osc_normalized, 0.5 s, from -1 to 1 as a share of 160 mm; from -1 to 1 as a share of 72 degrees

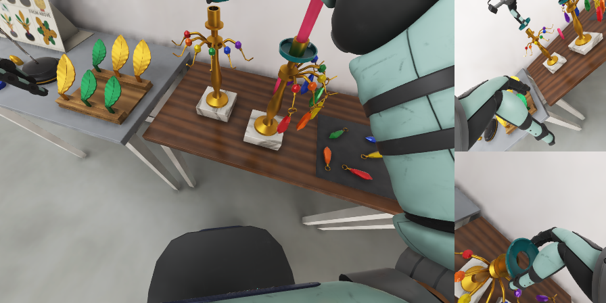R 669 -32 351, 0 -1 -100, 89 -45 1, 73, tips 13 -4 105, 17 82 105, 3 82 105. L 361 263 318, 0 -1 -100, -94 34 -1, 81, tips 13 10 103, 18 -89 104, 3 -90 105. Base. Head -6 47. Camera 201 -5 475, 47 -7 -88, -10 -99 3

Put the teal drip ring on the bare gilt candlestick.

[-0.004, 0.048, -0.028, 0.001, 0.000, -0.010, -0.44, 0.000, 0.000, 0.000, 0.000, 0.000, 0.000, 0.000, 0.000, 0.000, 0.000, -0.005, 0.001, 0.000, 0.000, 0.000, -1.00, 0.000, 0.000, 0.000, 0.000, 0.000, 0.000, 0.000, 0.000, 0.000, 0.000, 0.000, 0.000, 0.000, 0.000]
